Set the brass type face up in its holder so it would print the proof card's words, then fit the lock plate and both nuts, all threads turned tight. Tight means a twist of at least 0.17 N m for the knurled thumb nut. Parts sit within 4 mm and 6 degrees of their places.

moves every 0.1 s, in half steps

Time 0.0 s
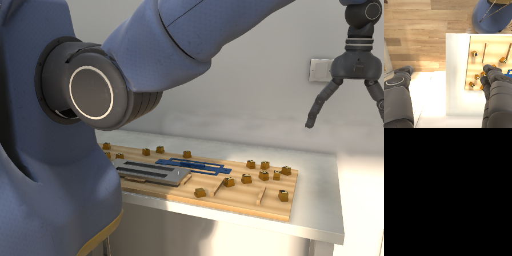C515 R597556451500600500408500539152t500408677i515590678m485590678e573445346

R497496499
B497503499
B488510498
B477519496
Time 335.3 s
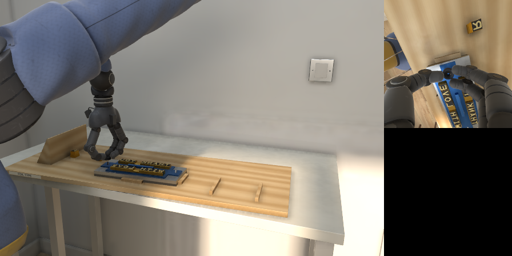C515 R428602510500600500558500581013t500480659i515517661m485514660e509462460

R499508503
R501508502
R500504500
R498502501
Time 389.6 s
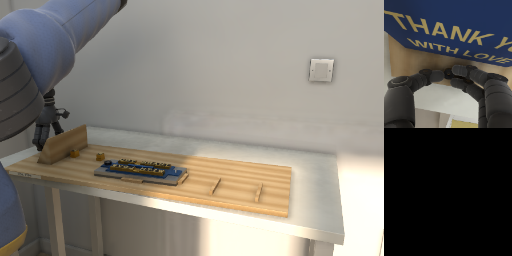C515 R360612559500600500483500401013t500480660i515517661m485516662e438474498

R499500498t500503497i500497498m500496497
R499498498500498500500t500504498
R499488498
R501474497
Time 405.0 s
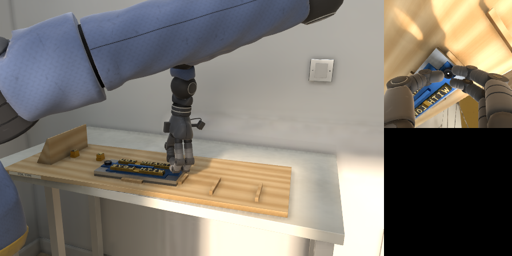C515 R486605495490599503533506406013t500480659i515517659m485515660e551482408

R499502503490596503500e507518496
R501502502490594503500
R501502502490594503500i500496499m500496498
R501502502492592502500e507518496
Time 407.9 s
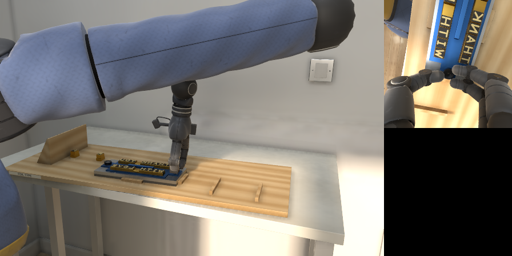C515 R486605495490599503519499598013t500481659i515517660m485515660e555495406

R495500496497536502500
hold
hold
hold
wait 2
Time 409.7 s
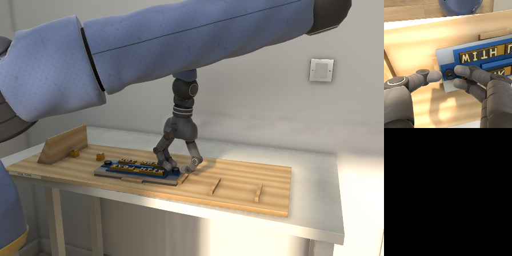C515 R487606495490599503414490550023t500476659i515522661m485522660e553487406

R498496501510408497500
R498498501510408497500
R497496502510406497500
R497496502510404497500e497490502
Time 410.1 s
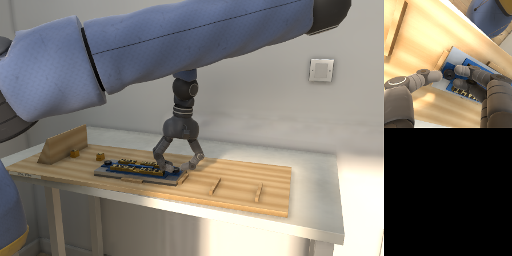C515 R487606495490599503404491474022t500477659i515522661m485522660e553487407

R497496502510404497500
R496498500510404497500e497488499
R496498500510404497500
R497496499510402497500e497490499
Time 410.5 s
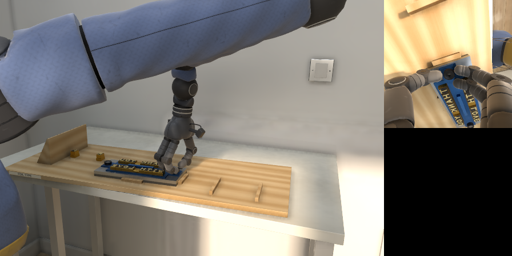C515 R486606495490599503445496417022t500477659i515522661m485522660e551483408

R497496499510402497500
R496496500510402497500e497490502
R495498499510404497500
R495498499510404497500e496486500
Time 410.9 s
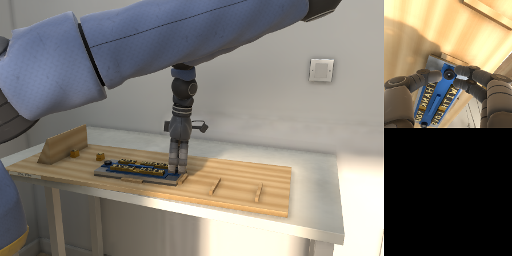C515 R486606496490599502514504401022t500477659i515522661m485522660e550481408

R495498499510402497500
R495496499510402497500e496486500
R496496498510404497500
R496496498511404498500e496490498
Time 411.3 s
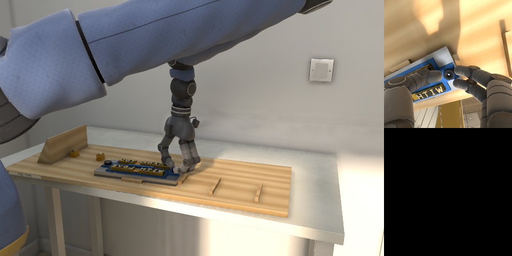C515 R486606495490599502570509429022t500477659i515522661m485522660e549477409

R496498498510402497500
R498496497510402497500
R496498498508404498500e496488500
R498498497508404498500
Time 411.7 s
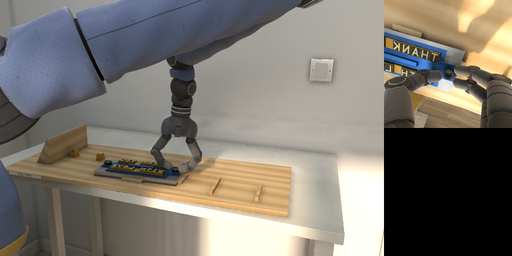C515 R485606495490599502599510503022t500477659i515522661m485522660e548474409

R498496497510404497500
R498496497508428498500e498492497
R499498498504466500500
R497498499
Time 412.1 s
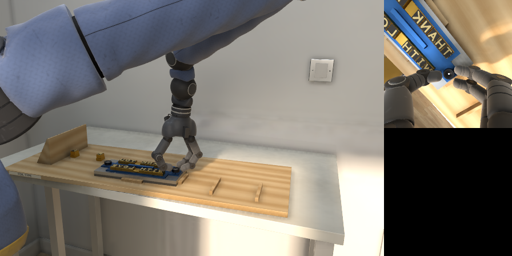C515 R486606495490599503585507551022t500477659i515522661m485522660e547472409

hold
hold
hold
hold
Rt500504500i500495499m500496500e504512500
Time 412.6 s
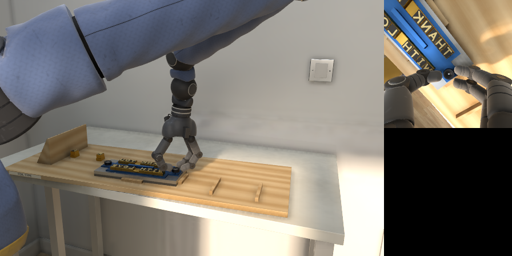C515 R486606495490599503586507551022t500477659i515522661m485522660e547472409

Rt500505500m500495500e510520497
Ri500495500m500495500e511526496
R497498499499508498500t500503500i500495500m500495500e511526496
R497496499496540500500t500498500i500501500m500495500e510524497
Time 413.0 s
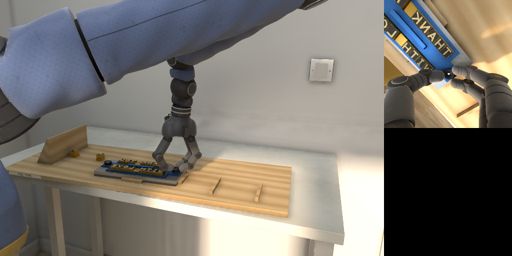C515 R486606495490599503588507546013t500481659i515517661m485516660e548476408

R497498499492576502500t500499499i500499499m500499500
R496498500490594503500t500501499i500498499m500499499
R497498502490596503500t500504498i500496498m500498498e506516499
R497498502490598503500i500496498m500497498
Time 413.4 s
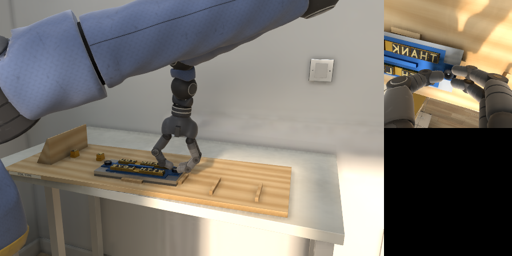C515 R486606495489599502597511480013t500481658i515517660m485517661e550479408

R497498499489598502500t500504498m500496498
R498498501489598502500i500496499e506516499
R498498501491598501500
R498498501492596502500e505518497
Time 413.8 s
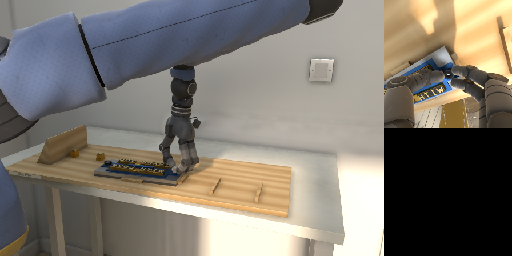C515 R486606495490599503559508420013t500481658i515517660m485517661e551482408

R498498501490596503500
R500498500490598503500e505516497
R500498500490598503500
R500498500490598503500
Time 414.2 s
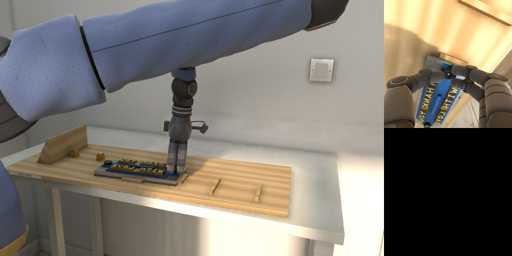C515 R486606495489599503491502400013t500481658i515517660m485517661e552485407

R500500500490598503500e503516498
R500500500489596502500
R500498500489596502500e502504499
R499498498490594503500e501500495
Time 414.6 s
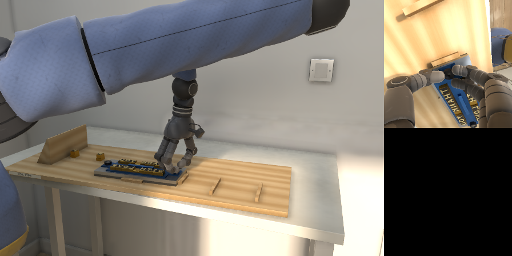C515 R486606495490599502428494431013t500482657i515517661m485518661e553487407

R501498497492594502500
R501498497492596502500i500495498m500494497e505512493
R499498498490596503500
R498498497490596503500
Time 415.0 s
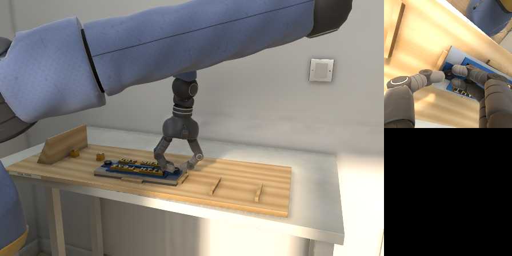C515 R487606495490599503401490486013t500482657i515517661m485518661e553488406

R498498497490598503500e504512495
R498498497489598502500
R498498497489598502500
R499498498490598503500e506516494
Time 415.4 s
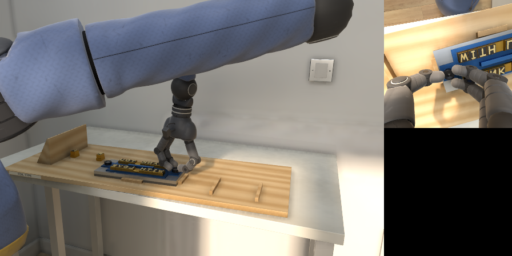C515 R486606495490599503423491563013t500482658i515517661m485518661e554491406

R498500497490598503500
R498498497490596503500e503516498
R499498498490596503500
R496498498490598503500e503514498
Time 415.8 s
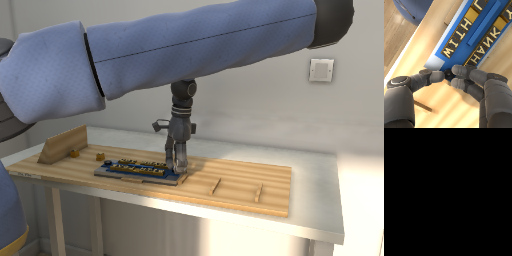C515 R486606495490599503484495599013t500481658i515517662m485517660e555493406

R496498498490598503500
R496500498490588503500e503510498
R498500497495554503500t500503499i500495496
hold
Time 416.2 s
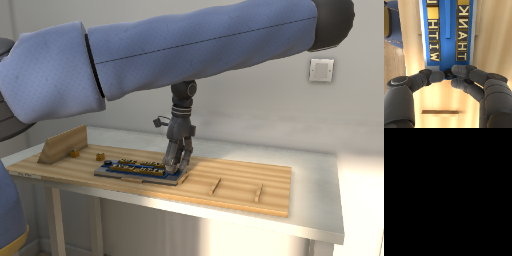C515 R486606495490599503535501594013t500481658i515517661m485517660e555495406

hold
hold
hold
hold
R498498497499500498500t500502499i500496497m500496499
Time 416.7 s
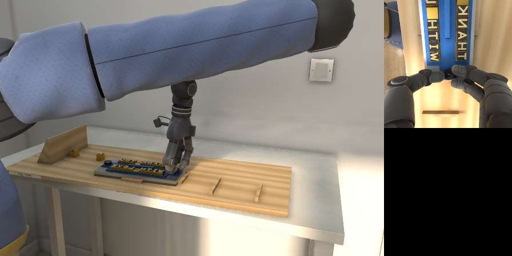C515 R486606495490599503535501594013t500481658i515517661m485517660e555495406

R498498497500494500500t500501500i500499499m500499500
R498498497503462498500t500499500i500501500m500501500
R501500497508426498500t500497500i500502500m500502500e500496496
R499500498508406498500t500496500i500503500m500504500
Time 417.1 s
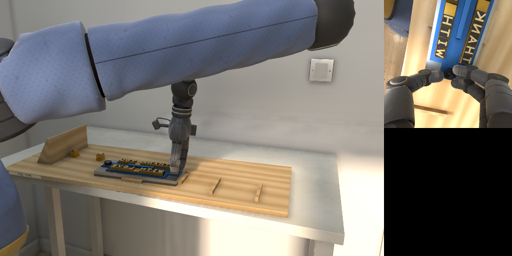C515 R486606494490599503509498600015t500480658i515519662m485517660e555494406

R499498498510402497500i500503500m500504500
R498496501510402497500e500492496
R500496500510402497500i500502499
R498496501510402497500i500501499e497488499
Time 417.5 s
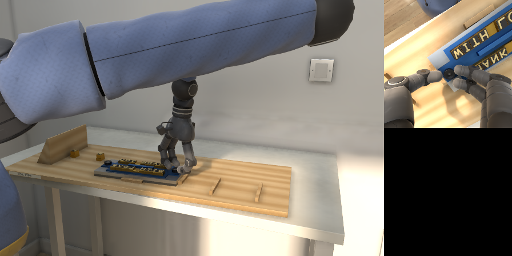C515 R487606494490599503433491574022t500477658i515522661m485521660e554492406

R498498501510404497500
R498498501510404497500
R498498501510402497500e499492498
R498496501510402497500
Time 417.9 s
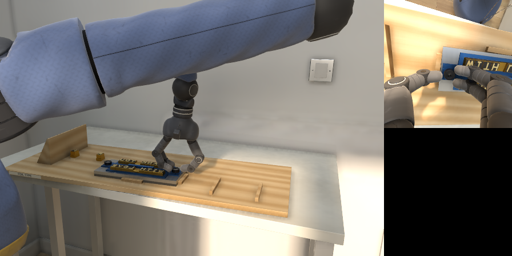C515 R487606495490599503402489519022t500477658i515522661m485521660e554490406

R498496501510404497500e496488500
R497498499510404497500
R496496500510402497500
R497496502510402497500e496490505
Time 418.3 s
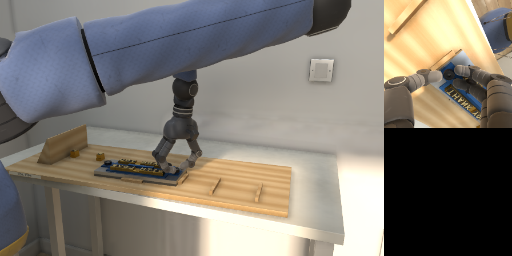C515 R487606495490599503414492449022t500477658i515522661m485521660e553487406

R497496502510404497500
R496496500510404497500e497488502
R495498499510402497500
R496496500510402497500e497490502
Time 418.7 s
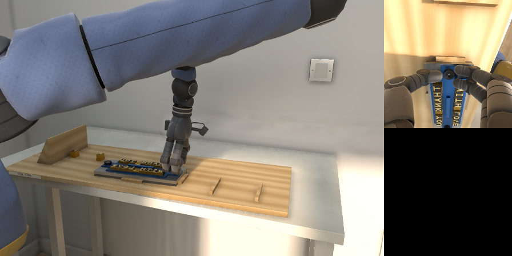C515 R486606495490599503478500402022t500477658i515522661m485521660e552484408

R496498500510404497500
R496496500510404497500e496488500
R496496498510402497500
R496496498510402497500e496488500
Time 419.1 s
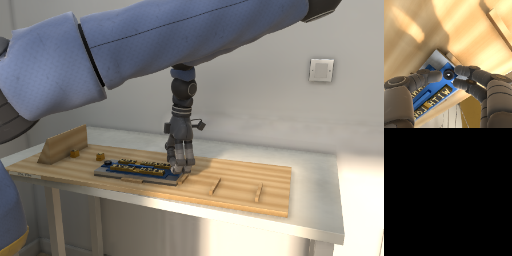C515 R486606495490599502540506409022t500477658i515522661m485521660e550481408

R495498499510404497500
R495496499510404497500e497488499
R497498495510402497500
R498498497510402497500e496488498
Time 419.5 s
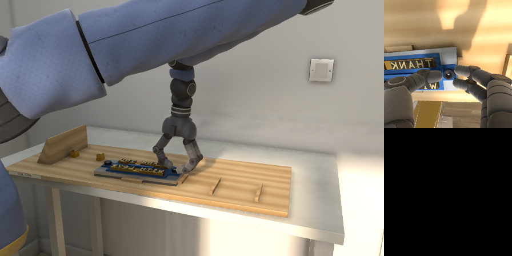C515 R486606495490599503594510467022t500477658i515522661m485521660e549478409

R496498498508404498500
R496496498508404498500e497490499
R498496497511402498500
R498496497510412497500e497488495
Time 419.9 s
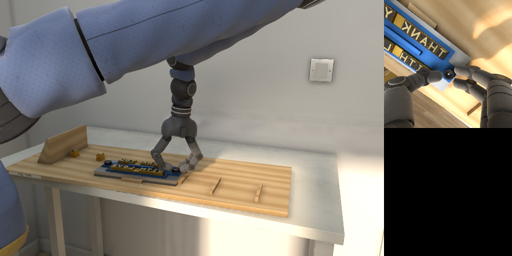C515 R486606495490599503592508537022t500477658i515522661m485521660e548475408

R498498497505446497500
hold
hold
hold
hold
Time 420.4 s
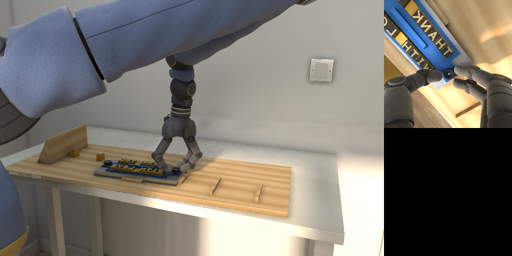C515 R486606494490600503586507551022t500477658i515522661m485521660e547474409

hold
Rt500503500i500497499m500498500e507514496
Rt500505500i500494499m500495500
Re513526495
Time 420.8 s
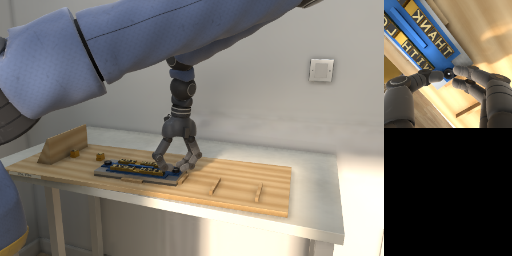C515 R486606494491600503586507551015t500480658i515518660m485518660e548475409

R497496499498508501500t500504500i500495500m500495500
R497498499497540502500t500498500i500501500m500495500
R496500500492576502500m500495500
R496500500490594503500t500501499i500499499m500499499
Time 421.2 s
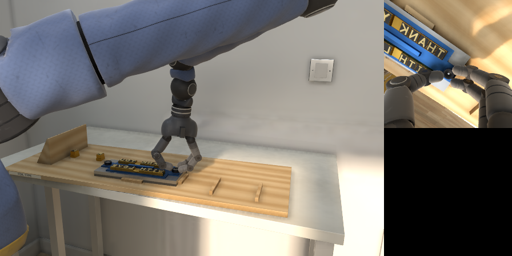C515 R486606495490599503596509525015t500480659i515518660m485516661e550479408

R497498502490598503500t500504499i500496499m500498498
R497498502492598502500t500505498i500495499m500497498e505518497
R497498502491596501500
R499498503489596502500
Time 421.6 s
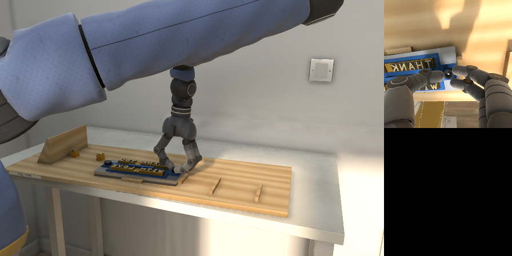C515 R486606495490599502584510446013t500481659i515517660m485515660e551482408

R499498503490598503500m500496498e507516496
R499498503492598502500
R501498502490598503500
R501498502490598503500e505518497
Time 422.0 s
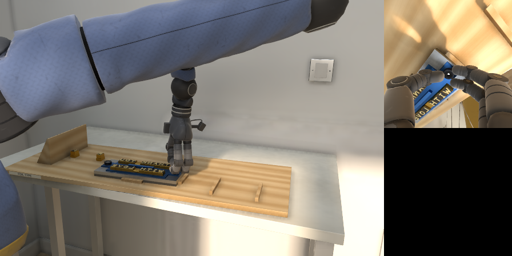C515 R486606495490599503535506407013t500481658i515517660m485516661e552486407

R501498502490598503500
R503498501489596502500e506510494
R502498499489596502500e501498497
R502498499491594501500
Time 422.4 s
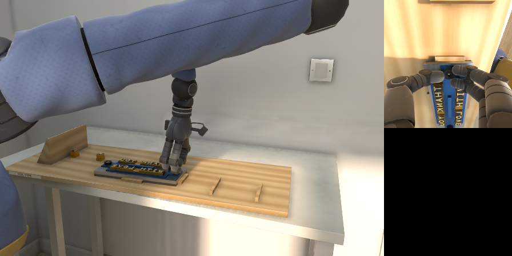C515 R486606495490599502457498410013t500481658i515517661m485516661e552487407

R502498499492594502500e505508493
R501498497490596503500
R501498497490598503500
R501498497490598503500e504516495
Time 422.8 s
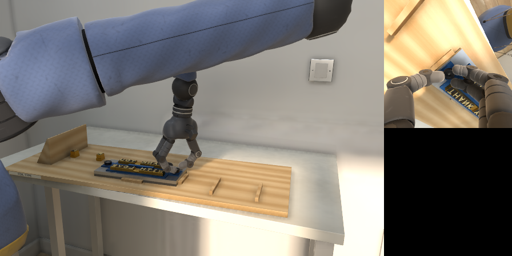C515 R486606495490599503412492452013t500482657i515518661m485517661e553489407

R500498496490596503500
R500498496490596503500e502514496
R498498497490598503500t500502500i500495496m500494496
R498498497490598503500e504514495
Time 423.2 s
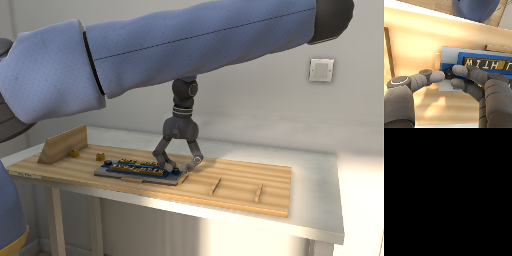C515 R487606495490599503406489531013t500482658i515518661m485517661e554491406

R498498497490598503500
R498498497489598502500e505514497
R498498497490596503500
R496498498490596503500e504512495
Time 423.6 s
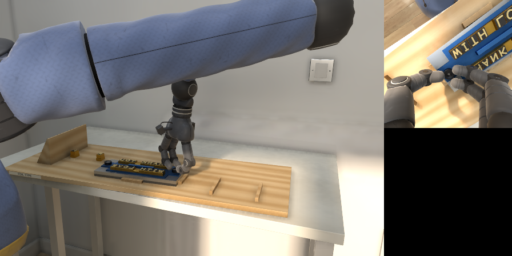C515 R486606495490599503450492586013t500481658i515518661m485516660e555494406

R496498498490598503500
R496498498490598503500e502510499
R496498498490598503500
R496498498492588502500
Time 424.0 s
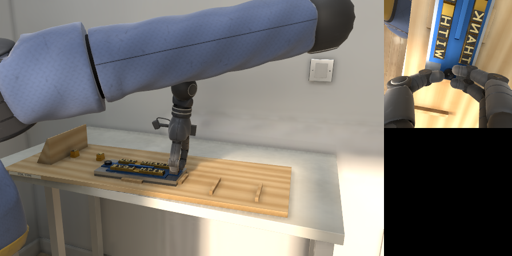C515 R486606494490599503512498599013t500481659i515517660m485516660e555495406

R497498499494552501500
R497498499498518501500
hold
Rt500502499i500497499m500497499
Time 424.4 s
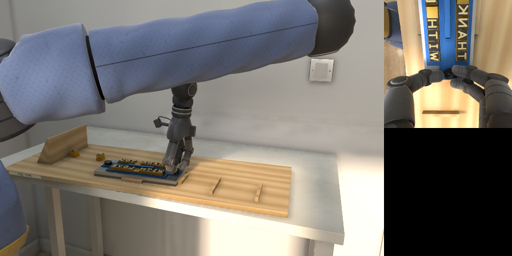C515 R486606495490599503535501594013t500481659i515517660m485516660e555497406

Rt500503499i500496498m500496499
hold
hold
Rt500502499i500498499m500498499e499494498
Rt500499500i500501500m500501500e496484500
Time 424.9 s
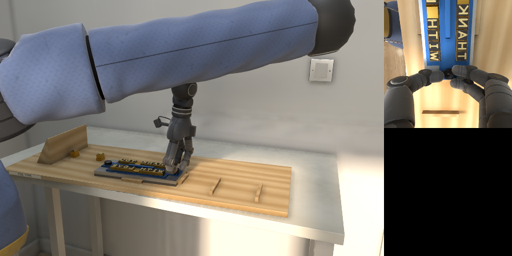C515 R486606495490599503534501594013t500481659i515517660m485515660e555496406

R497498499502480499500t500498500i500502500m500502500e495472499
R499498498505446497500t500497500i500503500m500503500e495474499
R499498498508422498500t500496500i500504500m500504500
R501498497508412498500t500498500m500504500e502492492
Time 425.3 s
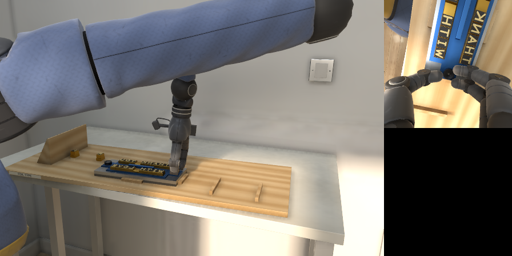C515 R486606494490599503501497600019t500478659i515520660m485518660e554491406

R501498497510406497500
R498496501510404497500e499492498
R498496501510402497500
R498496501510402497500e497490499
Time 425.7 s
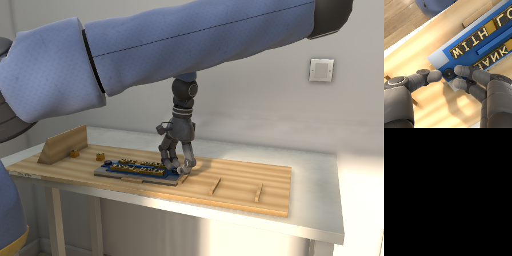C515 R487606494490599503436491576022t500477659i515522660m485521660e553489406

R498498501510404497500
R498498501510404497500
R498496501510408497500
R498496501508410498500
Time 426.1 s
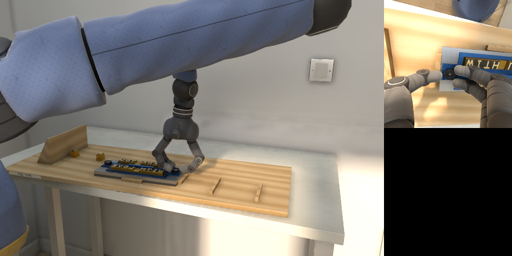C515 R487606495490599503402489515022t500477659i515522660m485521660e553487406

R497496502508408498500
R497498502510404497500e498494501
R497498502510404497500
R496496500510402497500e499490498
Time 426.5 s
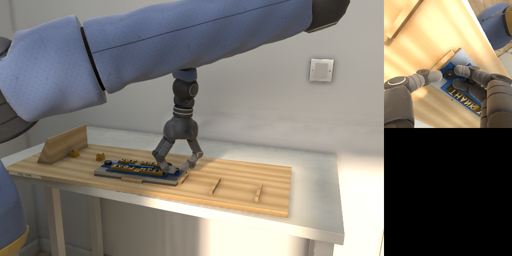C515 R487606495490599503411492456022t500477659i515522660m485521660e552486407

R496496500510402497500
R496496500510404497500e497488499
R496498500510404497500
R496496500510402497500e499488498
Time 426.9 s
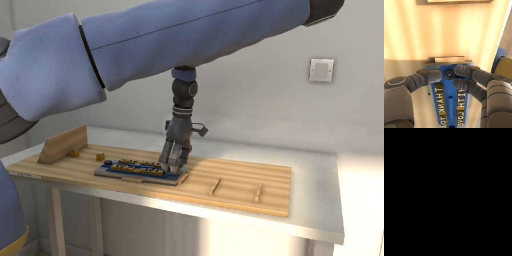C515 R486606495490599502462498407022t500477659i515522660m485521660e551483408

R496496498510402497500
R496498498510404497500e497488499
R495498499511404498500
R495496499511402498500e494490501
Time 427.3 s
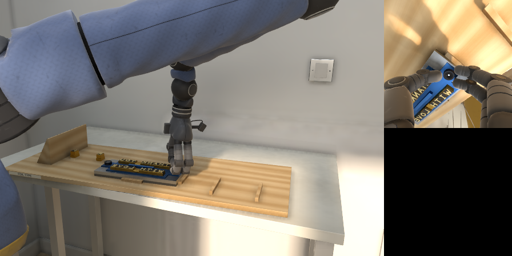C515 R486606495490599503542507409022t500477659i515522660m485521660e550480408

R496496498510402497500
R495496499510404497500e496486500
R496498498510404497500
R498498497510402497500e496488500
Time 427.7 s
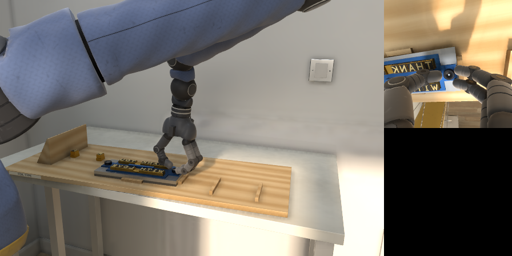C515 R485606495490599503587510452022t500477659i515522660m485521660e549476409

R498496497510402497500
R496496498510404497500
R496498498510404497500e496488500
R498498497508414498500
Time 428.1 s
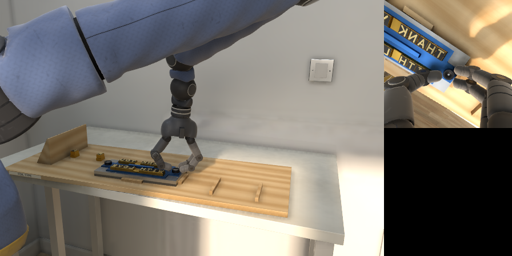C515 R486606495490599503595509531022t500477659i515522660m485521660e547473409

R498496497504450500500
R497498499502484499500
hold
hold
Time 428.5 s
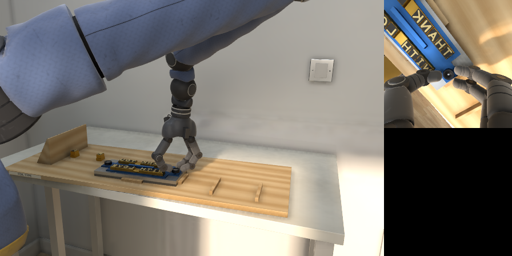C515 R486606495490599503585507552022t500477659i515522660m485521660e547472409

hold
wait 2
R496496498t500507500i500495500m500495500
R498496497500502500500e511520491
Ri500495500e515530489
